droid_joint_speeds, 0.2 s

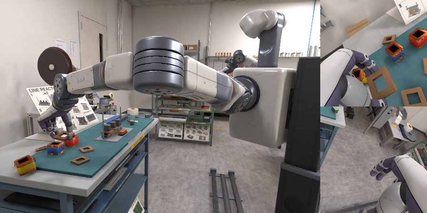R joints 100 81 -68 118 83 -88 37, 468 -368 1125, 0 -1 -100, 100 0 0, 66, tips 15 6 125, 24 87 126, 6 87 126, -9 40 66, -21 39 60. L joints 32 106 -43 92 101 -38 24, 474 622 993, 14 -18 -97, -89 -46 -4, 51, tips 15 -14 124, 24 -80 125, 7 -79 125, -10 -41 60, -22 -41 54. Torso joints 650. Base. Camera -257 814 1223, 73 -66 -18, -66 -75 2

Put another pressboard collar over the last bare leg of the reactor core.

[0.00, 0.00, 0.00, 0.00, 0.00, 0.00, 0.00, 0.31, 0.000, 0.000, 0.000, 0.000, 0.000, 0.000, 0.000, 0.000, 0.000, 0.000, 0.000, 0.000, 0.000, 0.000, 0.000, -0.34, -0.47, 1.03, 0.25, -1.01, -0.75, 0.89, 0.63, 0.000, 0.000, 0.000, 0.000, 0.000, 0.000, 0.000, 0.000, 0.000, 0.000, 0.000, 0.000, 0.000, 0.000, 0.000, 0.000, 0.000, 0.000, 0.00]
